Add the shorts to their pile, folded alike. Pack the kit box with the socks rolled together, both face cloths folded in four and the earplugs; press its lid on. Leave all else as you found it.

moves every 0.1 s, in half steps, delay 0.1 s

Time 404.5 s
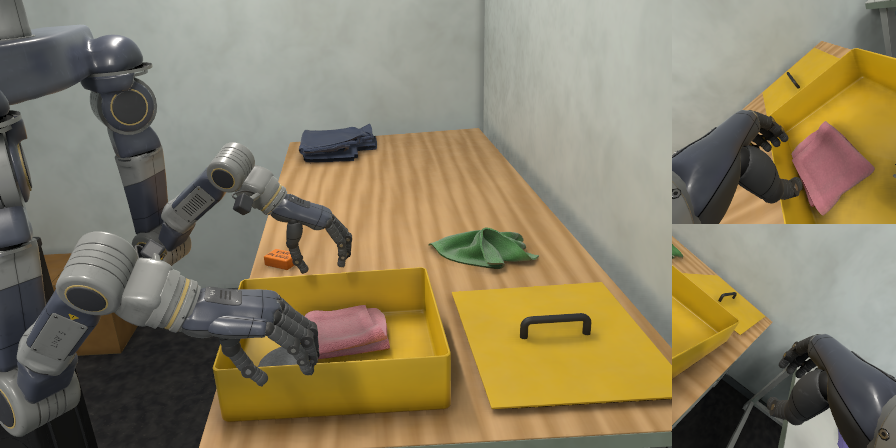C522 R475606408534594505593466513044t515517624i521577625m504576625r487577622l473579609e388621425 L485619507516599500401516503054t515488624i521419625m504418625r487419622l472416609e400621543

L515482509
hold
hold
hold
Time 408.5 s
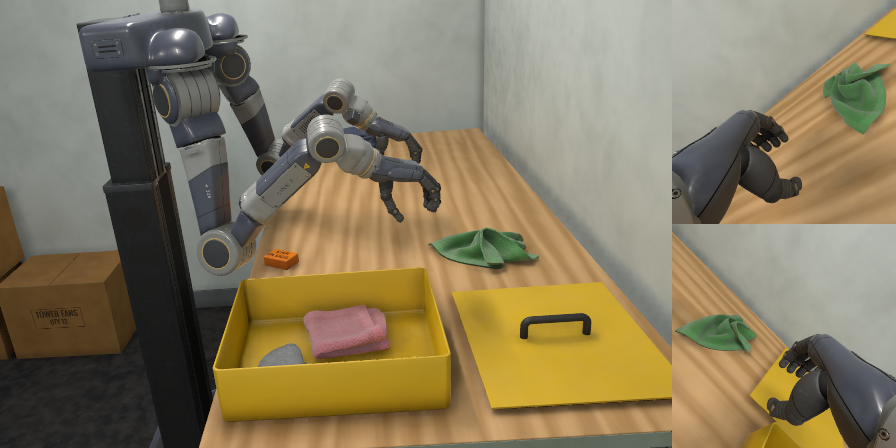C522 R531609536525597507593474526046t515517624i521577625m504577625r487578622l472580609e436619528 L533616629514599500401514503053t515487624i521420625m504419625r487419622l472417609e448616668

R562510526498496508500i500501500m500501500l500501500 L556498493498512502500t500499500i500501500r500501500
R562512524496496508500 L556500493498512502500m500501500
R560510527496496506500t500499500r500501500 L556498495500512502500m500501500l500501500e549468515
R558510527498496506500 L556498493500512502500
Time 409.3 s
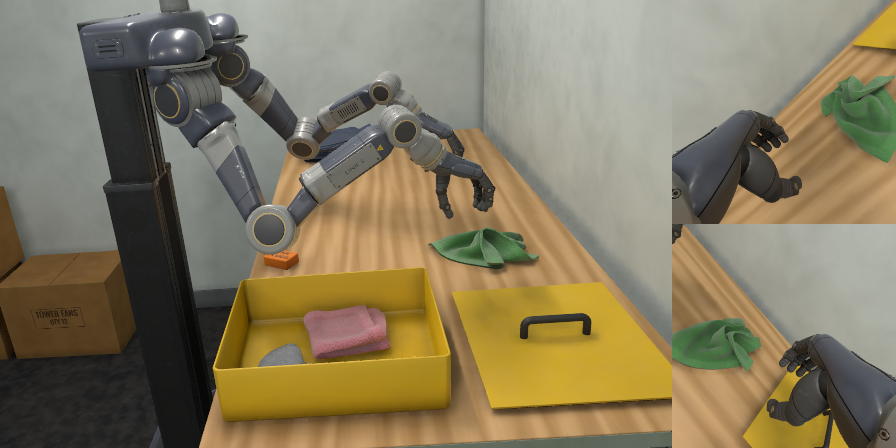C522 R557614547511599503594488532049t515515624i521579625m504579625r487579622l472581609e461607520 L558616626509600498403509522051t515486624i521421625m504420625r487419622l472418609e469603673

R541506518498498504500 L538496496498508502500
R523504511 L522496497500506500500
R504500504500500500500
hold
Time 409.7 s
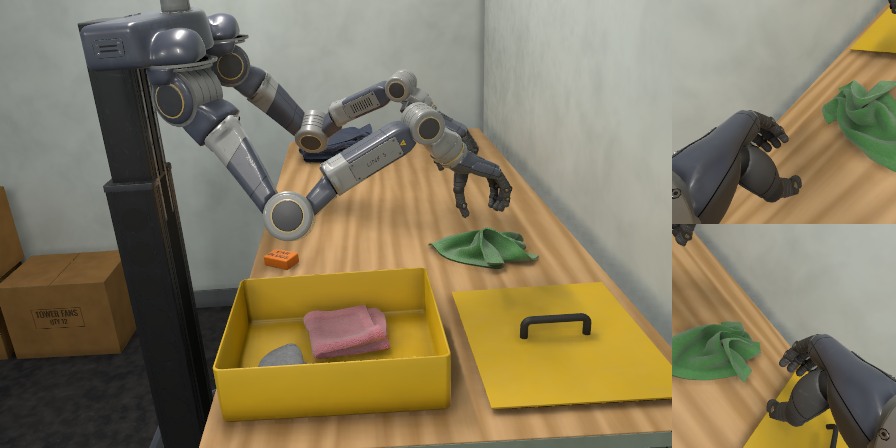C522 R564616550508600502594492533049t515515624i521579625m504579625r487580622l472581609e469602520 L565616625508600497404509527050t515485624i521421625m504421625r487419622l472418609e475599672

hold
R498498500 L498500502
hold
R502508506500504498500i500499500m500499500r500499500 L490508493t500497500i500501500m500501500r500502500l500501500
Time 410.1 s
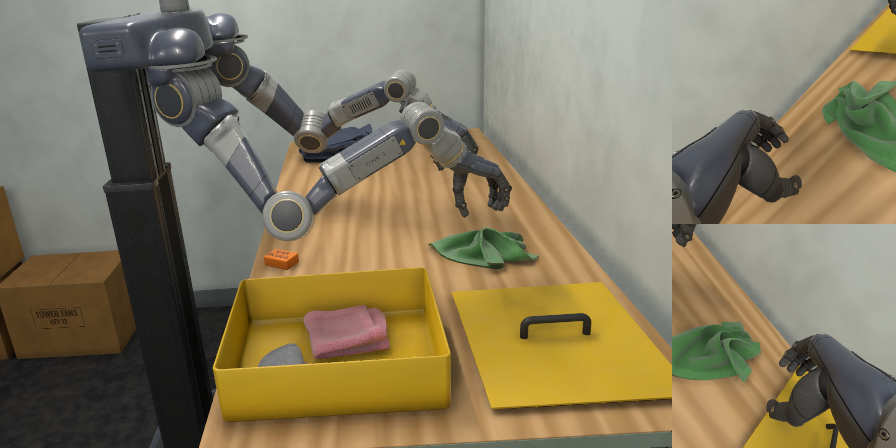C522 R564615550508600503594491533049t515515624i521579625m504579625r487580622l472581609e469602520 L565616625509600497404509527050t515485624i521421625m504421625r487419622l472418609e475599672

R507524514500508498500e496504504 L470520474500502500500t501493500i500504500m500502500
R511536519500512496500t501503500l500499500 L458532458500506500500t500498500i500501500m500501500r500502500l500502500
R513542519502516496500t501509500i500496500m500498500r500499500 L455540455500506498500t500493500i500504500m500503500
R511548521502518496500t500502500i500499500m500499500r500498500l500498500 L457548452500506498500t500502500i500501500m500502500r500502500l500502500
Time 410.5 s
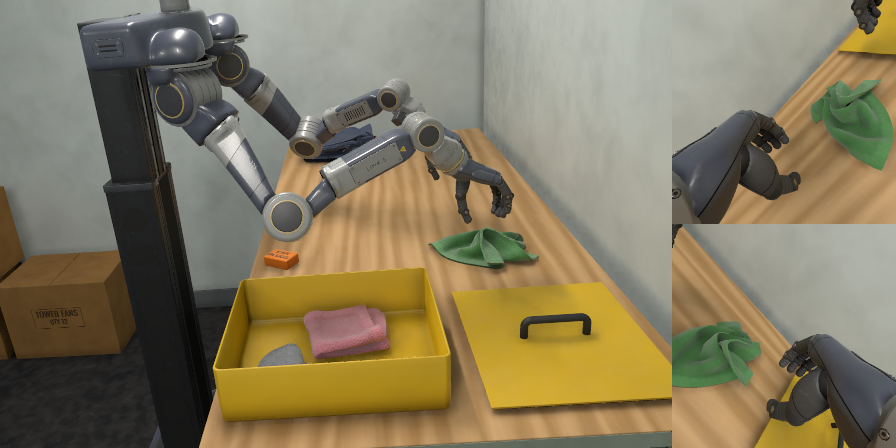C522 R567621553510599502596490526047t515516624i521578625m504578625r487579622l472581609e469603522 L559621619509600497405509529044t515481624i521423625m504422625r487421622l472420609e472602671

R509552521502518496500t500507500i500495500m500497500 L459552450500506498500m500501500
R507552520500516494500t500498500i500499500m500499500l500498500 L465554450500506498500t500502500i500501500m500501500r500502500l500502500e477520487
R505554518500514494500i500501500 L469556450498506500500i500501500
R503552518500512494500i500501500r500499500 L473558451498506498500t500497500r500502500
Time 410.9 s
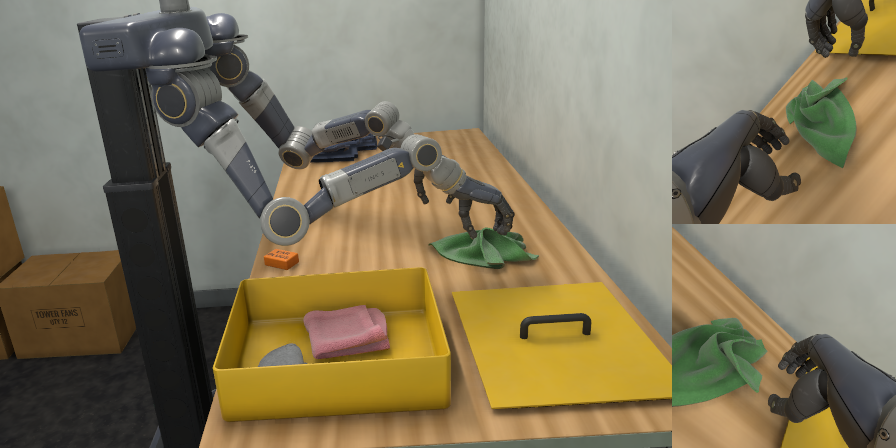C522 R569633557514599501598486514040t515520624i521574625m504576625r487577622l472579609e466607527 L551633608510599497406511534042t515482624i521425625m504424625r487423622l472422609e465608667

R503552516500510494500 L477560453500506498500t500492499i500503500m500502500r500501500
R501548512502508496500m500499500 L484558459500504498500t500498500i500501500m500501500r500501500l500501500
R499546510502508496500 L488554463498504496500t500502500
R498540508500506496500 L491546475
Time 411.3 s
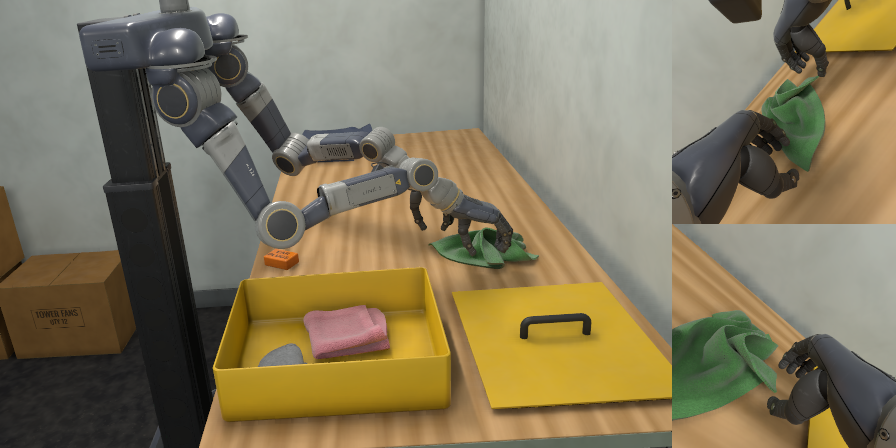C522 R570644560517599501598483506042t515518624i521575625m504576625r487577622l472578609e463610530 L547646598511599496408512537036t515477624i521427625m504426625r487425622l472423609e461612663

R498530504 L493534490
R498520500 L496524498
R498516500 L500516500
R498510500 L500510502
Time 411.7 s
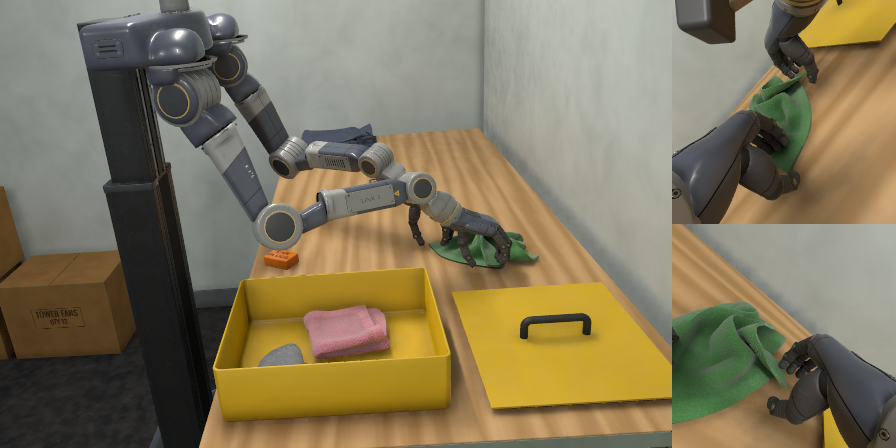C522 R570651561518598501598482505042t515518624i521575625m504575625r487576622l472578609e461611532 L546653595512599495408513538039t515480624i521426625m504426625r487425622l472423609e459613661

R498504500 L498506502
R500502500t500502500i500499500r500494500l500494500 Lt500499500r500506500l500506500
R502500500500500498500t500507500i500496500m500498500 L502506500500500498500t500493500i500503500m500502500
R502498500500500496500t499500500i501500500m499500500 Lt501489498i500506499m500503499
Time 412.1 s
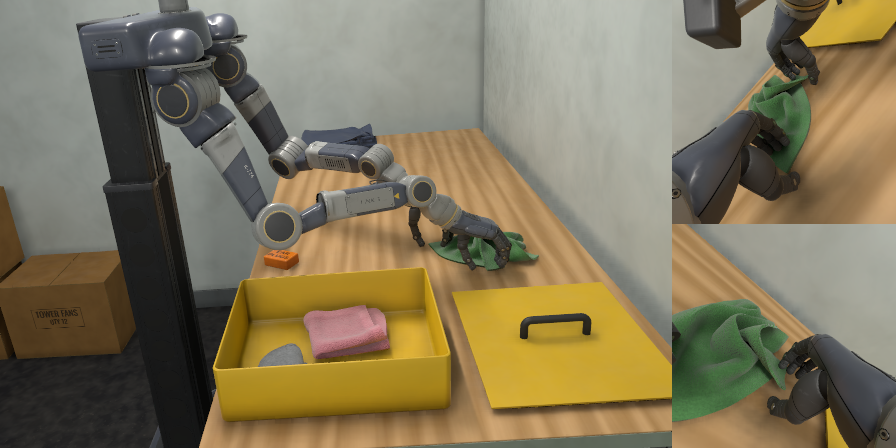C522 R570652561519598501598481505041t515519624i521575625m504575625r487573622l472575610e461611532 L546653595512599495408513538040t515481624i521426625m504426625r487428622l472426609e459613661

R502498500500500496500t500505500i500497500m500498500r500497500l500497500 L502506500500500496500t501483497i500508499m500504499r500502500
R504498502502500496500t500502500i500497500m500497500r500499500l500499500 L504506500498500496500t501488498m500504499r500503500l501502500
R502500502502502496500i500498500m500499500r500498500l500498500 L502502500498500496500t501490498i500506499m500505499r500503500l501503500
R500498500500500494500t500508498i500496499m500497499r500497500l500497500 L500500500498500496500t500494499i500505499m500505500r500504500l500504500
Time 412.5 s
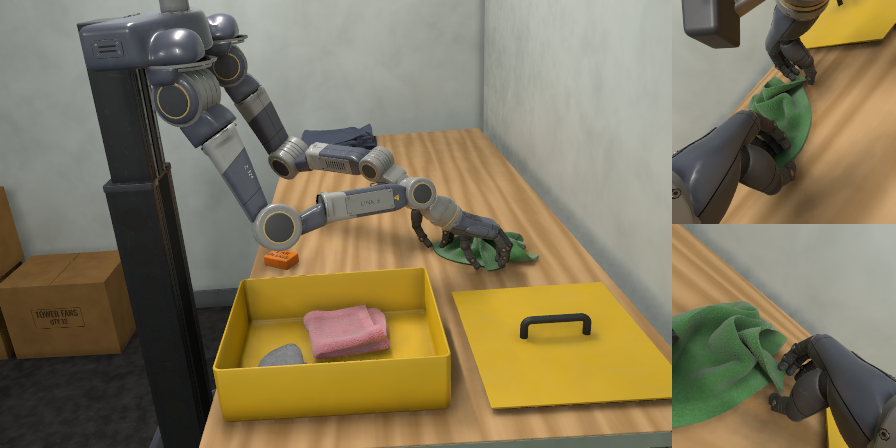C522 R571652561521598501598479504033t515524624i521571625m504572625r487570622l472572609e461611532 L548654595514599494409515538018t516466621i521434624m504431624r487432622l472430609e458613661

R502498500500500492500t499500500i500499500m500498500 L500498500498500496500t500494499i500505499m500505500r500504500l500504500
R502498500500500494500t500503500i500498500m500499500 L502498500498500496500t500496499i500504499m500504500r500504500l500504500
R500500502500500494500t500499501m500498501r500499500l500499500 L502498500498500494500t500496499i500504500m500504500r500503500l500504500
R500500500500500492500t500503500i500496500m500496500r500497500l500497500 L502500500t500496499i500504500m500503500r500503500l500504500
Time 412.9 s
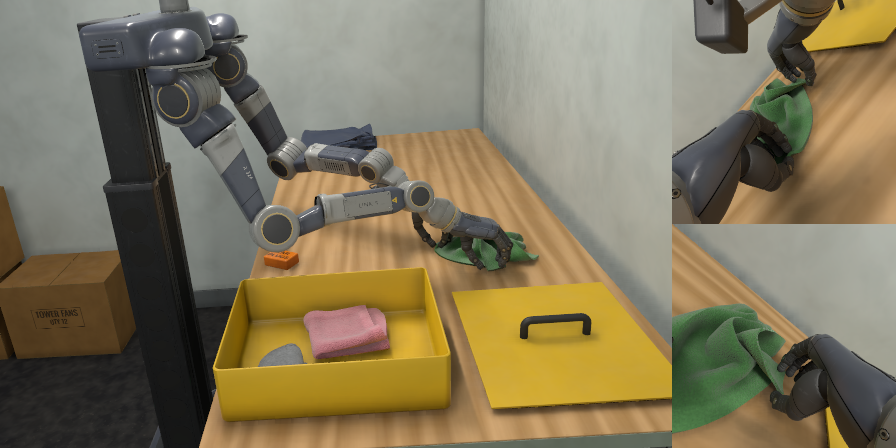C522 R572652561526597501596474504028t515527624i521569625m504571625r488567622l472569610e460612533 L548654594517598492409519538006t516459620i521440623m504436624r487437622l472435609e457614661

R500498502501500490500t500503500m500495500 L502498498498500494500m500503500r500503500
R502498500501500490500t500504500i500496500m500495500r500496500l501496500 L502498498498500492500t500496499i500503499m500503499r500503500l500503500
R502500500499500488500i500496500m500495500 L500500500498500492500i500504499m500503499r500503500
R502500500499500486500t500503500i500496500m500495500r500496500l500496500 L500500500498500492500t500496499l500502500
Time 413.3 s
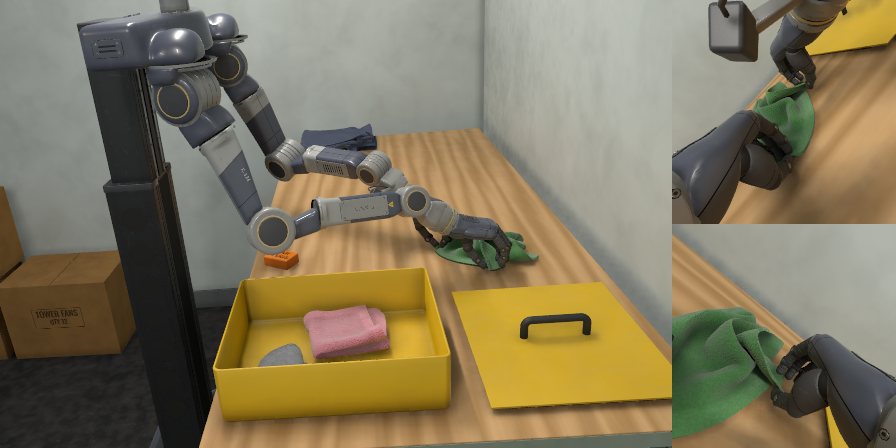C522 R573652561533594501594467504019t515530624i521565625m504565625r488563622l472565610e458613533 L549654594522597491410524537001t516457620i521442623m504440624r487441622l472439609e456615661

R500500500501500486500t500503500i500496500m500495500 L500498500496500492500m500502500l500502500
R500500500501500482500t500503500i500496500m500495500r500496500l500496500 L500500500495500490500t500496499i500505499r500501500
R498500500501500478500t500503500i500496500 L500500500495500486500t500495499m500502500r500502500
R498500500501500482500i500499500m500499500r500495500l500495500 L500500500495500490500i499506499l500501500
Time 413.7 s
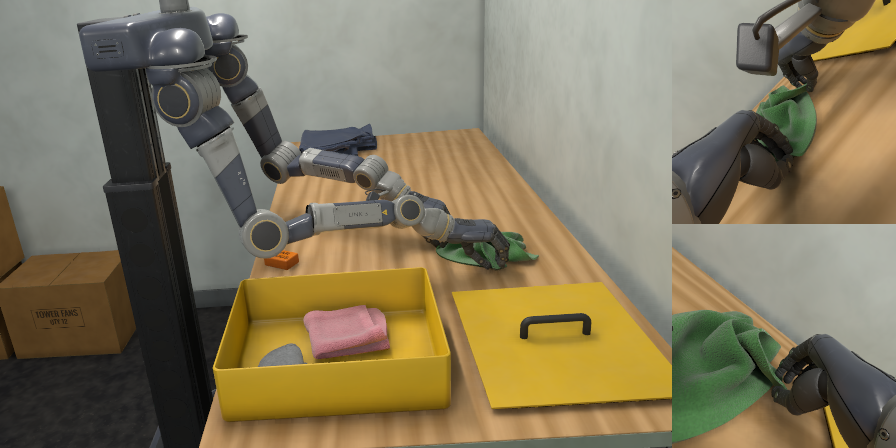C522 R574652561545590502589455504010t515534624i521559625m504559625r488559622l472561610e454615535 L550654594528595488412531537000t516457620i521442624m504442623r487443622l472441609e453616661

Rt501509498i500496499m500498499r500495500l500495500 Lt500494498i499506498m500502500r500502500l500502500
Rt501515495i499493497m500496498 L500500500500500498500i499507498m500502500r500502500
Rt501515494i499492497m500495498 Lt501494498i500507498l500502500
R498498500t501511496r500499500l500499500
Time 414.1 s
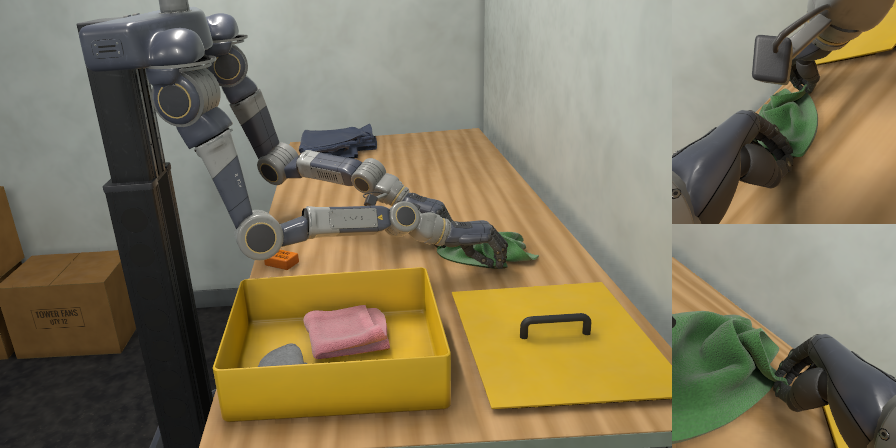C522 R574652561550587502587450504000t516541623i521556624m504556624r488553622l472555610e451617537 L550654594532594487413534536000t516456621i520443625m504444624r487445622l472443609e451617660

Lt501493498m500502500r500501500l500501500
Ri500493498 Li500507498l500501500
Rr500499500l500499500 Lt501492497i499508497r500502500l500501500
Rm501497499 Lm500503499l501502500
Rt501511496
Ri500492498 Lt501492497i500508497
Rm500497499r500499500 L498500502
Rm500496499l500499500
Rt501512495i499492497
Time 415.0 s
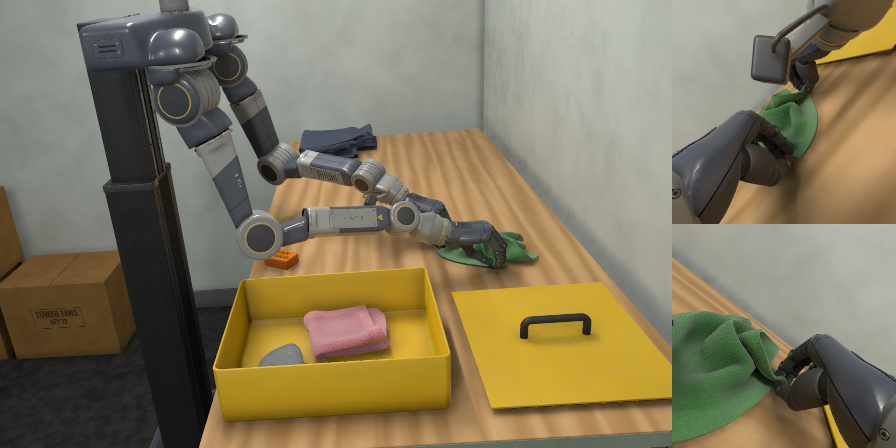C522 R574652561549587502587451504000t516541623i521556625m505555624r488552622l472554610e451617537 L550654594532594487413534536000t516455621i521444625m504445624r487448622l473446609e450617660

Rr500499499 Lr500501500
Rl500499500 Li499507498
Rr500499500
hold
R498498498 Lt501494498l500501500
Lm500502500
hold
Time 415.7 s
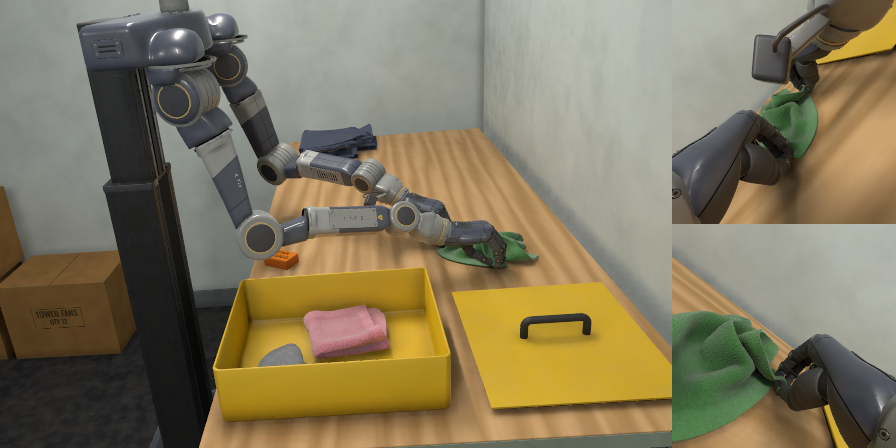C522 R574652561549587502587451504000t516541623i521555625m504554625r488550622l472552610e451617537 L550654594532594487413534536000t515453621i520446625m504446624r487449622l473447609e450617660

Li500508497r500501500
L498498502t501493497m500503499l500501500
R496488500500498502500 L498490504
R494476500498494504500 L498482506500500502500
R492470500498492506500 L498474508
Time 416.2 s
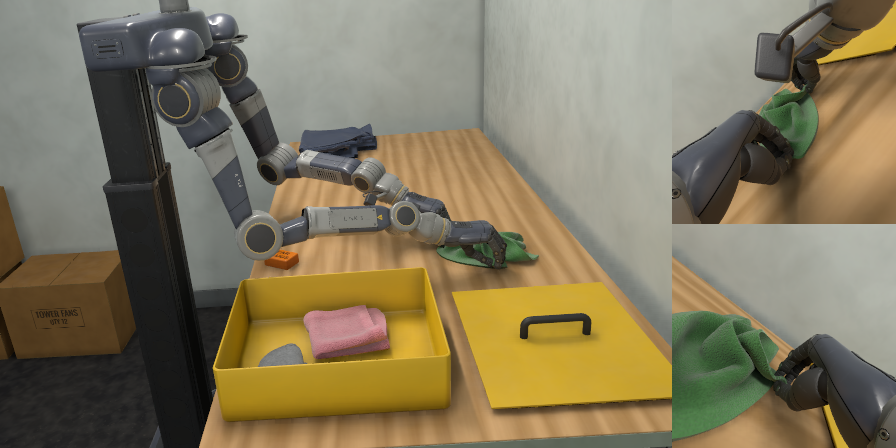C522 R574652561549587502587451504000t516541623i521555625m504554625r488550622l472552610e451616536 L550654594532594487413534536000t515453621i521446625m504448624r487450622l473448609e450617661

R492470498500492508500e512490465 L499468510500500502500e513494511
R492468498500490508500 L499468510502500502500e515492513
R492468498498490506500 L499470510502500502500
R492472500498492506500 L499472510500500502500
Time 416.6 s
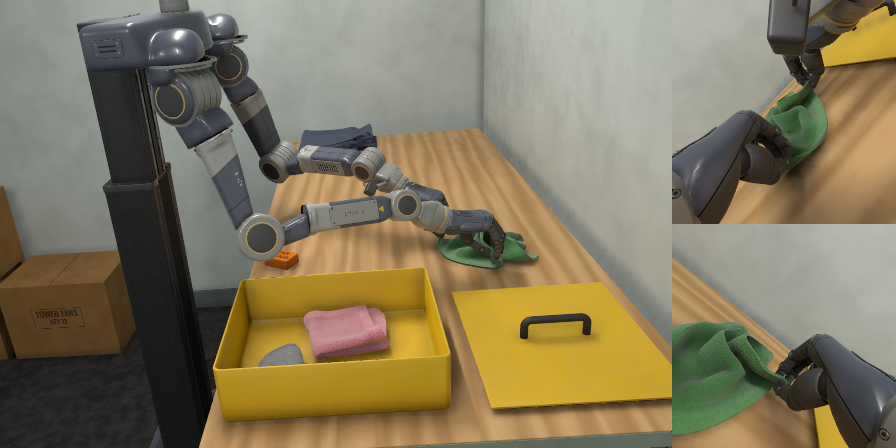C522 R573645561544590505589456510000t516541623i521555625m504554624r488550622l472552610e453615529 L550648596530595487413533536000t515453621i521446625m504448624r487450622l473448609e452616663

R494474500500494506500 L498476508500500502500
R496484500500496504500 L498486504
Rm500497499
hold
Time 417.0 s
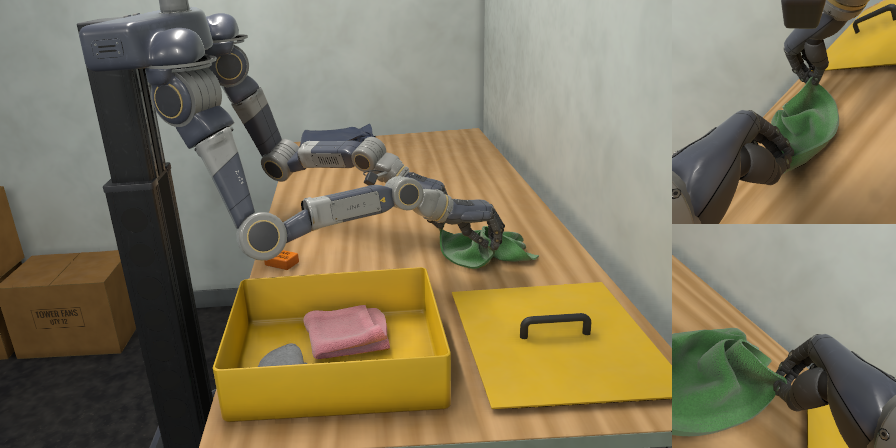C522 R571640561540591506590459515000t516541623i521555625m504553624r488550622l472552610e454613526 L550643598529595488412531536000t515453621i521446625m504448624r487450622l473448609e453615664

hold
Rt501513495
L498498500
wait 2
R494488500500492500500 L498488504500500502500
R492476500500486502500 L498478508
R490470499498484502500 L501472512
